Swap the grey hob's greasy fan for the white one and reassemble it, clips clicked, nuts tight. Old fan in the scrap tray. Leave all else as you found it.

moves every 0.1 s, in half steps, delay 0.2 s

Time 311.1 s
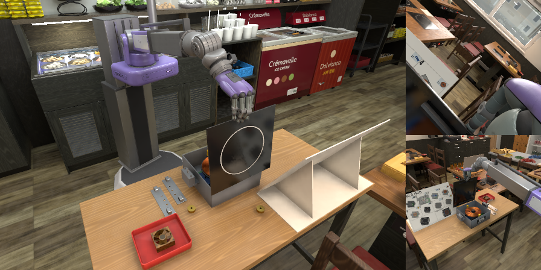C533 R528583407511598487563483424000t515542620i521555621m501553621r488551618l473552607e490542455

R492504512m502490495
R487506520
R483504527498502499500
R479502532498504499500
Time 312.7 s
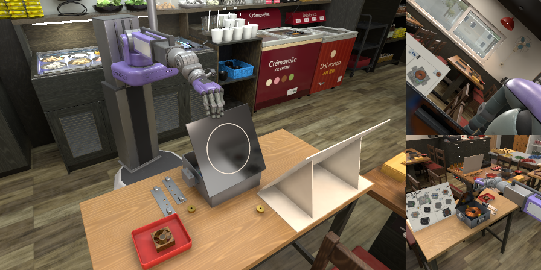C533 R512595433525587457545450425000t515541621i521553621m504554622r488553619l473552607e470567498

R476546551483502489500
R477548549481500488500
R479550545481500488500t503538476i498475487r500493497
R481552542483500489500
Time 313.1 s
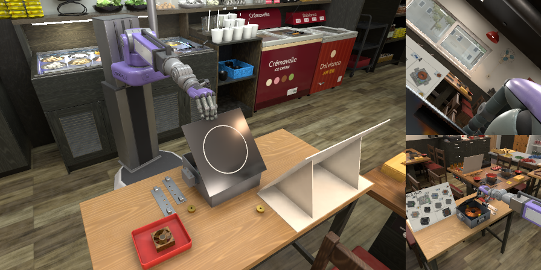C533 R508602442530580448540440431000t515540621i521552620m504553622r488553619l473552607e466577507

R483552536485500490500
R485550533485500490500
R488548528487498491500t504539474i498476487m501491495
R489546526487498491500
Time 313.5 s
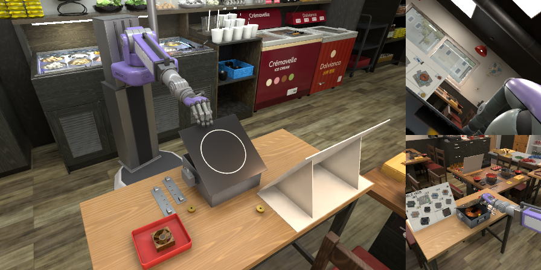C533 R505613449536570438536429440000t514539622i521552620m504553622r487552619l473552607e461591516

R489544521488498492500
R491536518490498493500
R494524511
R496514507497500496500
